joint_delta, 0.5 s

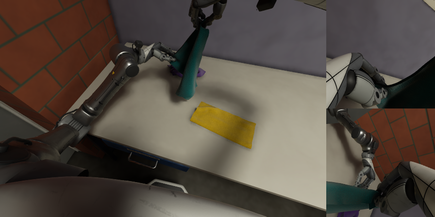R joints 85 53 -54 121 80 -64 -7, 613 -14 1232, 49 -2 -87, 4 100 0, 0, tips 19 49 131, 24 65 136, 6 62 135, -12 56 132. L joints 27 30 -19 117 48 -52 69, 665 81 1053, 7 -89 -44, -100 -4 -7, 0, tips 18 -48 132, 24 -59 135, 7 -59 134, -11 -55 131. Torso joints 749. Base. Head 12 55. Camera 126 15 1437, 56 12 -82, 21 -98 0

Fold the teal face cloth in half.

R499469486500471498547500t502523488i498478491m500490495r500500500 L516610512540538437457500t503473486i498517492m499507496r500500500 B500500500 E500500
